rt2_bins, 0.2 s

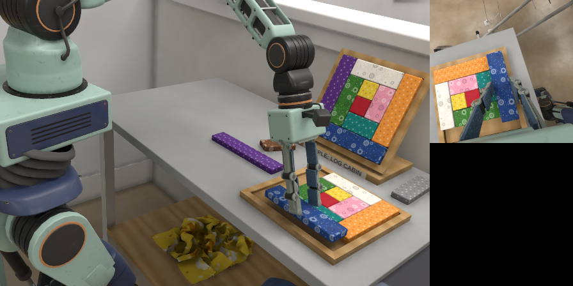R 291 -441 64, -9 -34 -94, -97 24 0, 43. Base. Camera -396 -717 521, 72 53 -44, 62 -78 8

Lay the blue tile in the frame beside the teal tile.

0 128 127 124 127 127 128 189 128 128 128
